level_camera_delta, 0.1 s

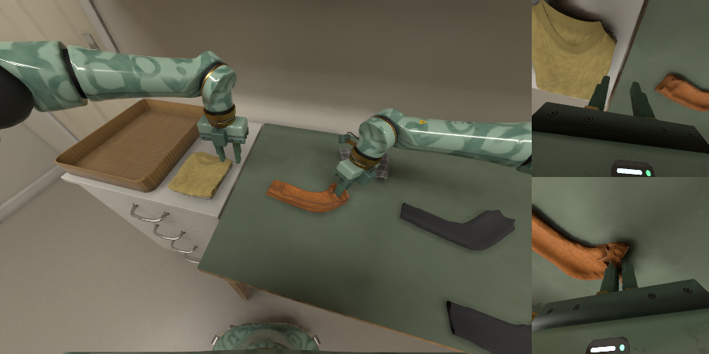R 221 437 306, -15 98 -9, 85 18 49, 7. L -102 353 366, 1 100 -1, 99 -1 -16, 35. Base. Head 0 50. Camera 1253, 0 77 64, 100 0 0

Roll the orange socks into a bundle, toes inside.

R498501498500500500501 L500500500500500500500 B500500500
